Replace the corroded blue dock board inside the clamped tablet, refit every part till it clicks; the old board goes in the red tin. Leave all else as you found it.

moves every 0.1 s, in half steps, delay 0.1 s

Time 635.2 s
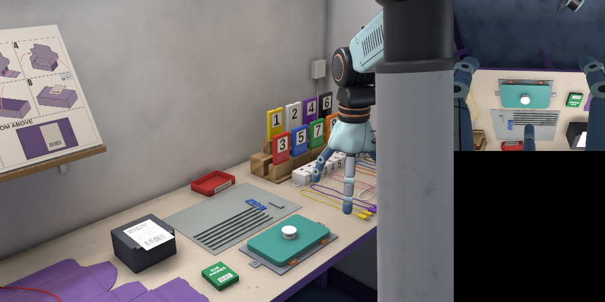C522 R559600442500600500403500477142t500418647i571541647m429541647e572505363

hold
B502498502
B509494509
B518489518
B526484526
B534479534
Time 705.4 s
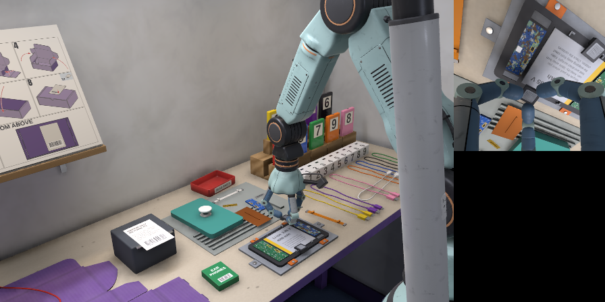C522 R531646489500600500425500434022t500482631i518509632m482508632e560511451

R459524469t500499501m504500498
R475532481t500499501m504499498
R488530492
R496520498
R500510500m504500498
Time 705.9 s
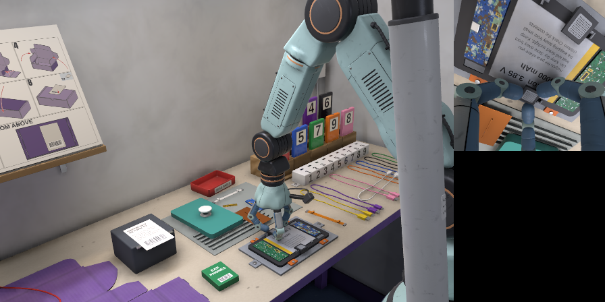C522 R523653483500600500424500435022t500482631i518509632m483508632e553514451

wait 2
Ri498500499m502500500
Ri499500500m500500501
Rt500498500i502501500m498501500
Rt500495500i504502500m496502500
Rt500492501i505504500m494504501
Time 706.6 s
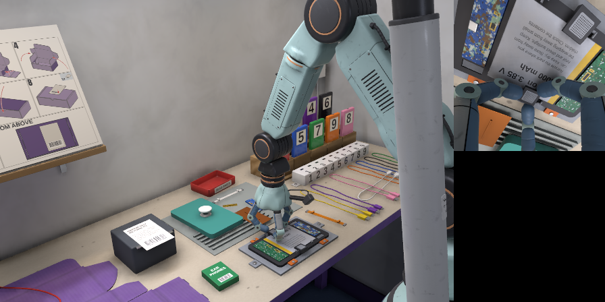C522 R523653483500600500424500435024t500481631i519509631m482508630e552515452

Ri506505501m493506502
Rt500494502i506506502m496504502
Rt500495502
Rt500495503i504505503m500501501
R500500500t500495503
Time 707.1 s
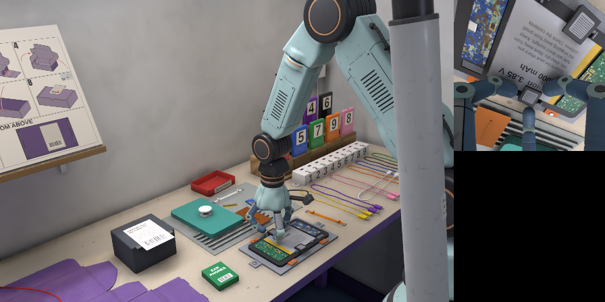C522 R523653483500600500424500435038t500474631i524514631m476513632e552515452

R502496500i503503503
R502490500
R500486502i501501502
R500482500t500501500i498498500
R500484500t500503499i497497499
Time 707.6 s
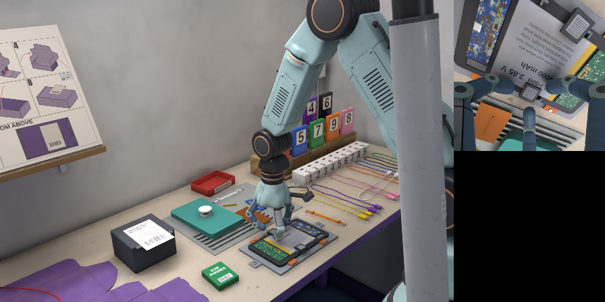C522 R523651483500600500424500435044t500470634i527517634m476514633e553514451

Ri497497498
hold
hold
R512494504t500505500i496497500m504498500
R526490507498500502500
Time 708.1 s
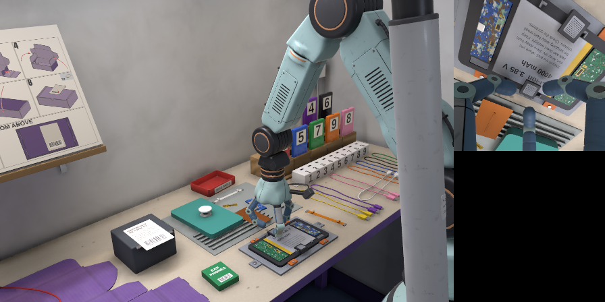C522 R523649483500600500424500435039t500473633i524514632m476514633e554513450

R544490511494500506500i496498500m504497500
R559494514492498508500t500503500i495498500m504497500
R569498518490498512500t500503500i495498500m504497500
R573504518488498514500i496498500m504498500
R565510516490496512500t500501500i500499500m501500500
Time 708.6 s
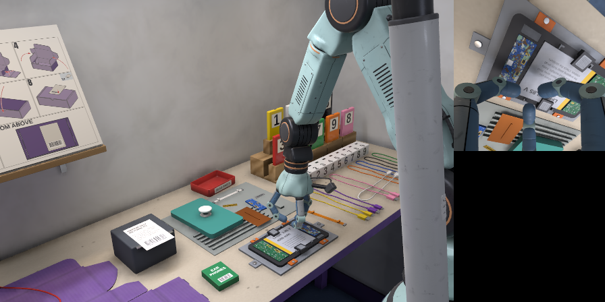C522 R538647487492599493425489435025t500479633i517510633m482510633e562510451

R550516512492496508500t500503498i495497497m505497497
R530520507t500502500i499499500m501500500
R516522503t500504498i494497497m506497497
Rt500499500i501501501m499501501
R500504500t500500501
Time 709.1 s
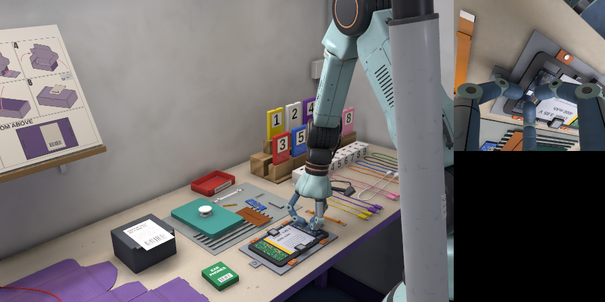C522 R547652489487598488427482434016t500483632i513508631m487508631e567513458

Rt500499501
hold
hold
R500502500
R500506500
R500506500
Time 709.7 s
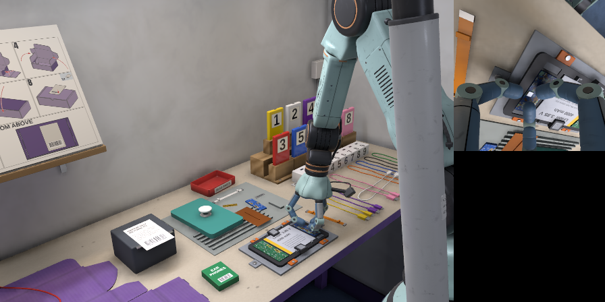C522 R547652489487598489427483434020t500482633i515509632m485509632e566513459

R500506500
hold
R500504500
hold
Rt500499502
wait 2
Rt500504501i496498500m504498500
hold
Ri496498500m504498500
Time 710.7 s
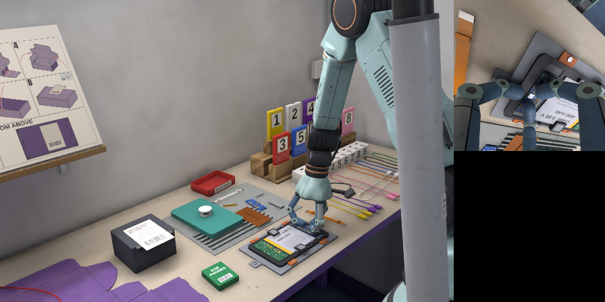C522 R547653489487599489427483434018t500483632i515509632m485509632e566513459

Rt500503501i496498500m504498500
Rt500503501i496498501m504498501
Rt500503501i496498501m504498501
Rt500504500i501500500m499500500
Rt500505500
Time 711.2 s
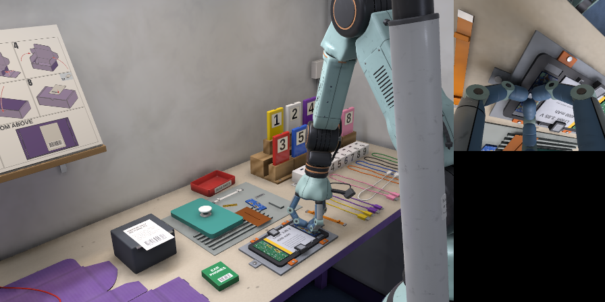C522 R547653489487598489427483434007t500490633i510506633m490506633e566513459

Rt500505500
Rt500505496i491495495m508495495
R498504498t500510491i483490487m517490487
Rt500514486i477486479m523487479
Ri477487480m523488480
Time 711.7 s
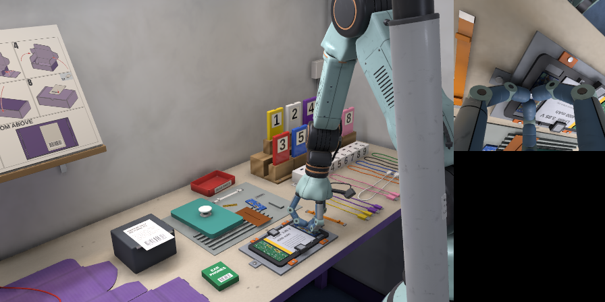C522 R547653489487598489427483434006t500492633i511506632m489506632e566514459

R500502500i477488480
R498500500
R498498500t500516486
R500496500
R500494500
R500494500
R500492500
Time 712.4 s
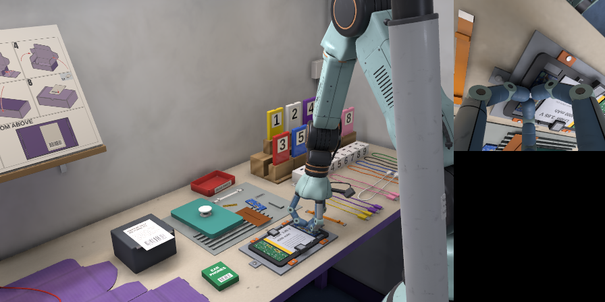C522 R547653489487598489427483434005t500492633i511505633m489505633e566513459

R500490500
R500490500
R500492500
R500490500
R500488500
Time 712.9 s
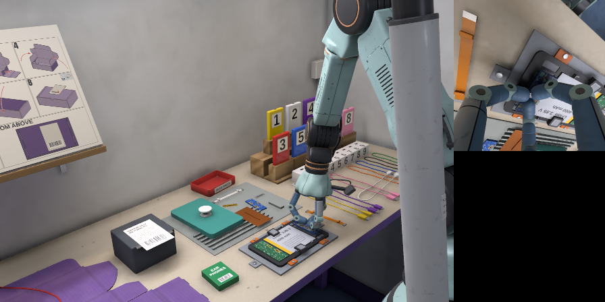C522 R547650489487598489427483434005t500492633i511505633m490505633e567512458

R500486500
R500490500t500516485i477489478m523490479
hold
hold
R500506500t500513489i481492485m519492485
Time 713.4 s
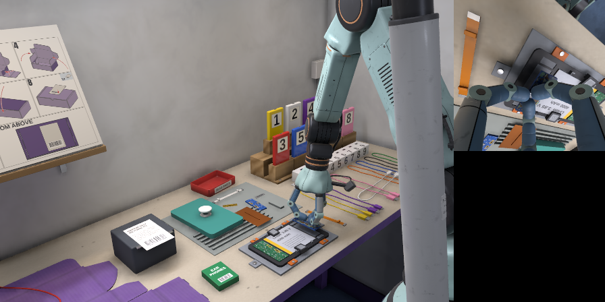C522 R547648489487598489427483434005t500492633i511505633m490505633e568510456

R500512500t500505497i493497496m507497496
R500516500t500499500i501500500m499500500
R500516500t500496501i503501500m497501500
R500516500t500493501i505503500m495503500
R500514500t500490500i506504500m494504500
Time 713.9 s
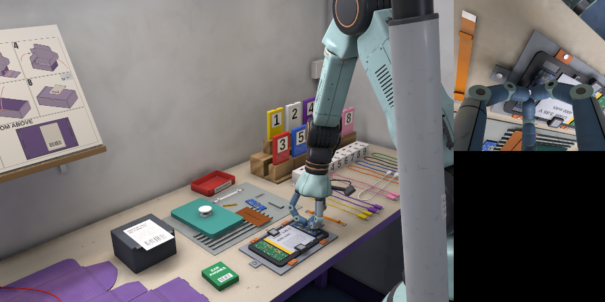C522 R547651489487598489427483434007t500490633i512506633m489506633e567512458

R500512500i504503499
R500514500m498502499
R500516500
R500516498t500496502
R500512498
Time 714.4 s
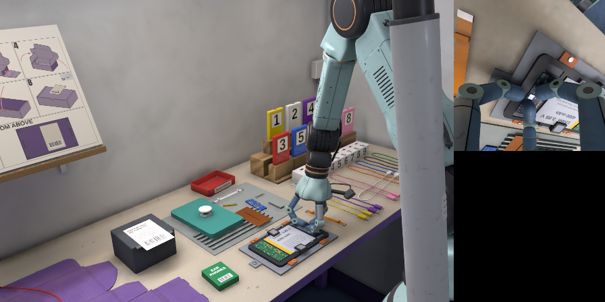C522 R547654489487599489427483434017t500485630i515509631m485509631e566514460

R500506498t500495504i502501503m498501503
R500502498t500495505
R500500500t500494505i502501503m498501503
Ri502501503
Rt500495504
Rt500495504
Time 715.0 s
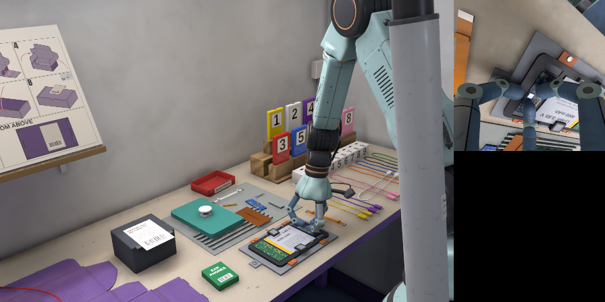C522 R547653489487599489427483434020t500482632i516509633m484509633e566513459

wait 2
Rt500504501i495497500m505497500
Rt500504500i495497499
Rt500505500i495497499m505497499
R498506498t500504500i495497499m505497499
Rt500504500i496497500m504497500
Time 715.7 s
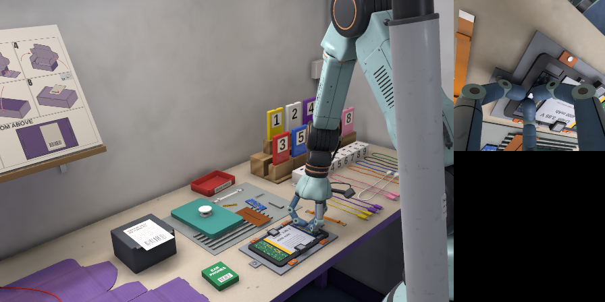C522 R547653489487599489427483434011t500486632i511506632m489507632e566513459

Ri500500501m504498500
Rt500504500i501501500m500501500
Rt500504500m500501500
Rt500504500i500501500
Rt500503498i495497497m505497497
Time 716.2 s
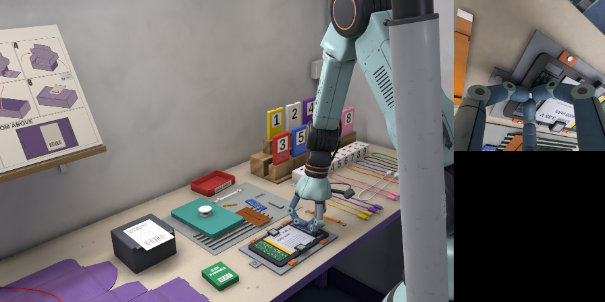C522 R547653489487598489427483434006t500491632i511506632m490506632e566514459

Rt500511491i483490487m516490487
Rt500518483i475485474m525485474
R500502498t500521480i472484470m527484469
R500500498
R500498498
hold
R500496498
R500494498
R500492500
R500492500
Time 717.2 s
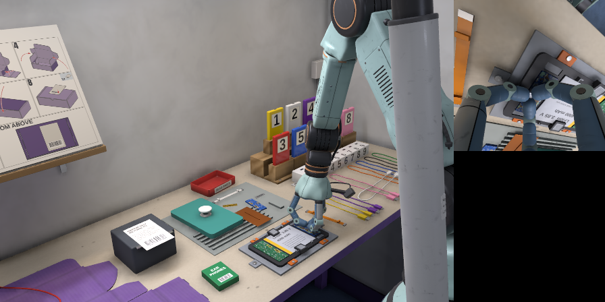C522 R547653489487599489427483434005t500491633i511506633m490506633e566513459

R500492500
R500494500
R500492500
R500488500
R500486500
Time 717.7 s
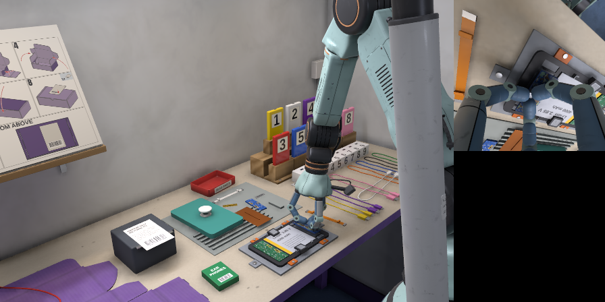C522 R547650489487598489427483434005t500491633i511506633m490506633e567512458

R500486500
R500490500
hold
hold
hold
R498486504
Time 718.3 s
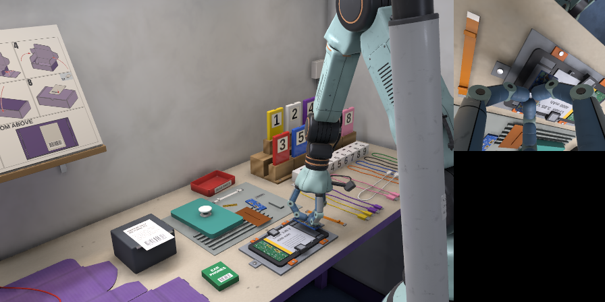C522 R547648489487598489427483434005t500491633i511506633m490506633e568510455

R494472508
R481466521500502500500
R465464537502504500500
R448470558504506498500
R436480570504508498500
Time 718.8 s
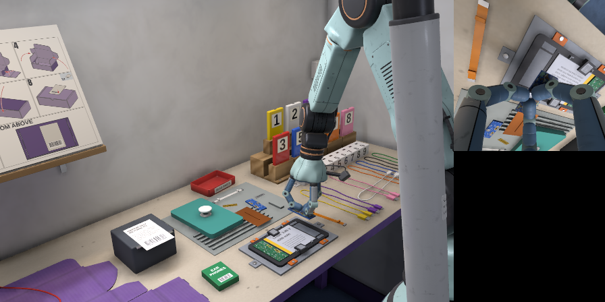C522 R543641494487599489426483435005t500491633i511506633m490506633e568509453

R429492578506512498500
R427498581510514498500
R427500579512516498500
R427500581512518498500
R427502581512518500500
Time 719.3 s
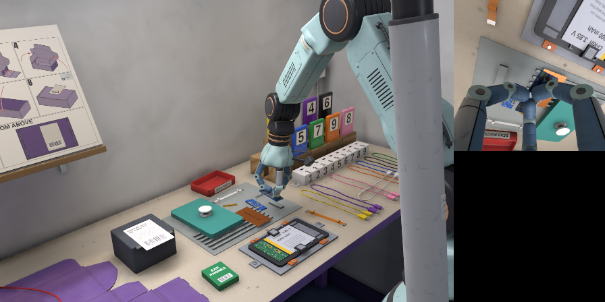C522 R524638514489599497418489443005t500491633i511506633m490506633e560516460

R427502581514518500500
R429500578514518500500
R427500579514518500500
R427500583512516500500
R429502578510514502500
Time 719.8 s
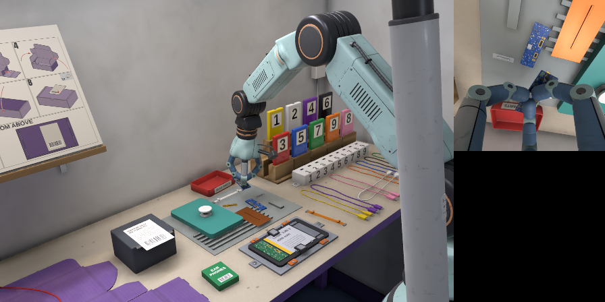C522 R504638536491599510410496457005t500491633i511506633m490506633e550530469

R431504576510512502500
R436506570508510502500
R444510560506506502500
R456514550
R469518535502502500500
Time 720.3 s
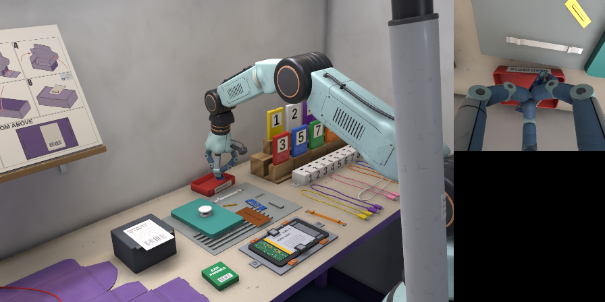C522 R486639555493598517406499466005t500491633i511506633m490506633e540552478

R483518521
R492512510502500502500
Rt500521478i472485469m527485470
R500500500
hold
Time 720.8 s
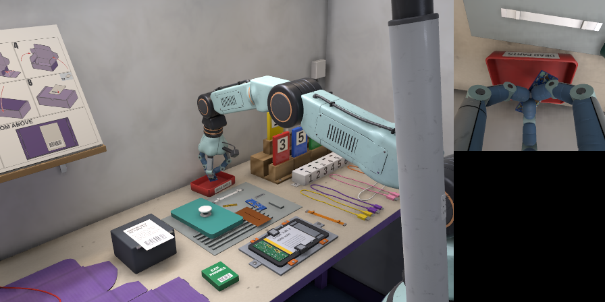C522 R481643561492598518406499467005t500491633i511506633m490506633e537565481

R500502500
R500512502
R500524502
R498528502
R498528502
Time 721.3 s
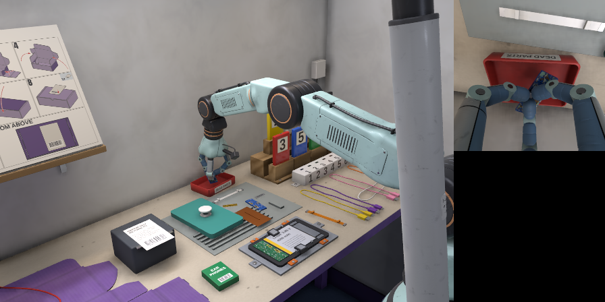C522 R481645561492598518406499467005t500492633i511506633m490506633e537566482

R500524502
R500520502
R500512500
R500508500
hold
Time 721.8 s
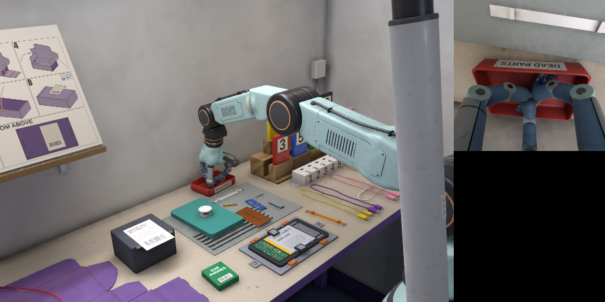C522 R481651561492598518406499467005t500492633i511506633m490506633e537570482

hold
hold
Rt500512490i483491487m516491487
Rt500501500i499500500m501500500
Rt500498500i502501500m498501500
Rt500495500i504502500m496502500
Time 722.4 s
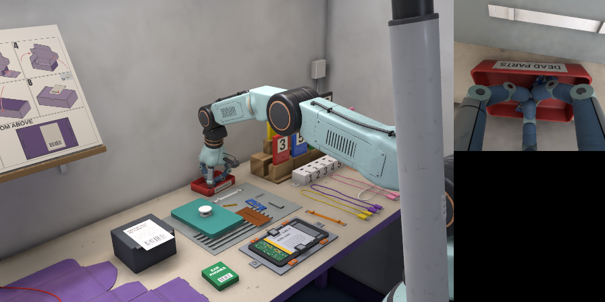C522 R481652561492598518406499467005t500491633i511506633m491506633e537570482

Rt500492500i506503500m494503500
Rt500494500i502502500m497502500
hold
hold
R500496500
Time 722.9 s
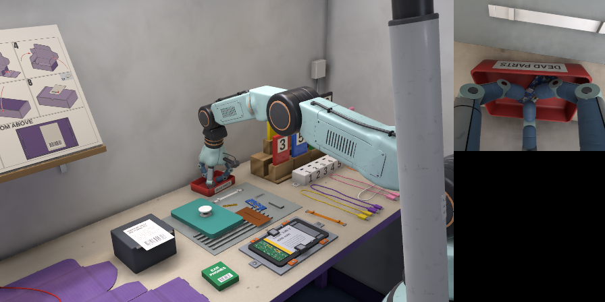C522 R481652561492598518406499467017t500484633i515508633m486508633e537570482

R500492500
R500486500
R500478500
R500468500
R500462500
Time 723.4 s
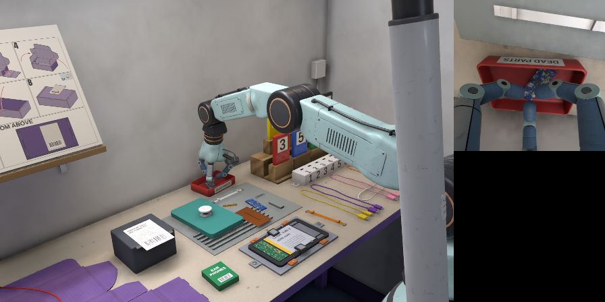C522 R481648561492598518406499467016t500484633i514508633m486508633e537568482

R500470500
R500486500
hold
hold
R508492492t500498500i501501500m498501500
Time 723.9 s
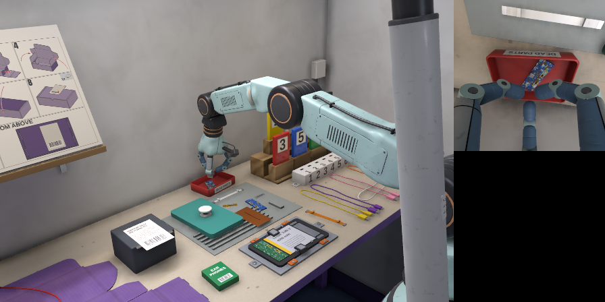C522 R481642561492598518406498467016t500484633i514508633m486508633e537565482

R519484481500498498500
R535484467498496498500
R548488452496492496500i501500500
R560492440492488494500
R570496430488482492500
